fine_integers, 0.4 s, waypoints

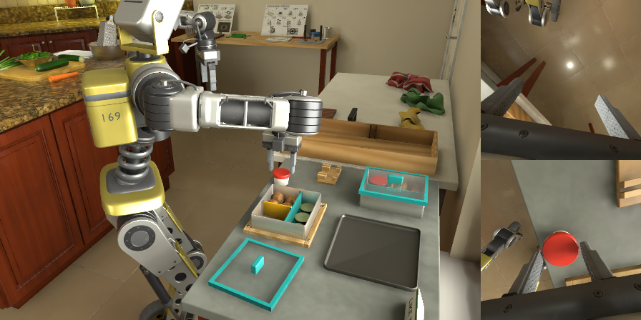R 402 -63 53, 0 0 -100, 74 -67 0, 58. L 274 296 250, 0 0 -100, 0 100 0, 110. Base. Camera -46 -1061 637, 27 85 -45, 95 -32 -4
40224,-6312,5346,28722,12717,15,5794,27375,29587,24982,0,31415,-1,11000,0,0,0

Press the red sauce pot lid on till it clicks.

40231,-6282,5916,28732,12710,23,2194,27376,29590,24975,0,31414,1,11000,8,5,1
